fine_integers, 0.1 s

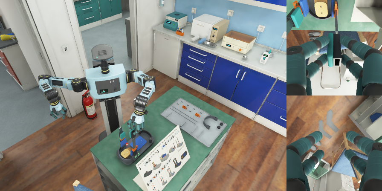R 253 -401 233, 0 0 -100, 26 97 0, 37, tips 19 -27 132, 19 27 131, -19 27 131, -19 -27 131. L 622 103 338, 17 -27 -95, 85 52 0, 16, tips 19 17 131, 19 -16 131, -19 -17 131, -19 17 131. Base. Camera 1357 -38 1314, -72 20 -67, 27 96 -1
25266,-40141,23340,4073,31139,31,3702,1857,-2659,13153,1857,2662,13088,-1857,2668,13124,-1857,-2675,13126,62249,10254,33787,13964,24839,-2220,1617,1850,1663,13127,1857,-1574,13075,-1857,-1715,13125,-1857,1721,13126,0,0,0

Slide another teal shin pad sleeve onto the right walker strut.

25267,-40135,23341,4071,31132,25,3717,1854,-2663,13150,1857,2671,13083,-1857,2678,13119,-1857,-2683,13120,62288,10275,32341,13955,24841,-2237,1620,1851,1657,13061,1857,-1605,13085,-1857,432,12222,-1857,-425,12224,4,-3,-1
